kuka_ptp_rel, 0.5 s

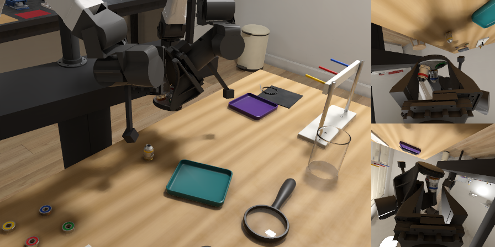R joints 26 30 94 44 19 -88, 377 19 137, -35 88 -31, -89 -42 -18, 43. L joints 22 24 101 43 36 -84, 388 43 103, -20 -79 -58, 94 -32 12, 69. Camera 982 -435 510, -63 57 -52, 64 77 6

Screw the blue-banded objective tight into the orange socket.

R: PTP_REL {A1 0.10, A2 -8.97, A3 20.45, A4 -40.93, A5 3.83, A6 31.71}
R: GRIP(17.6)
L: PTP_REL {A1 0.85, A2 -8.66, A3 16.53, A4 -27.42, A5 3.69, A6 23.05}
L: GRIP(59.2)
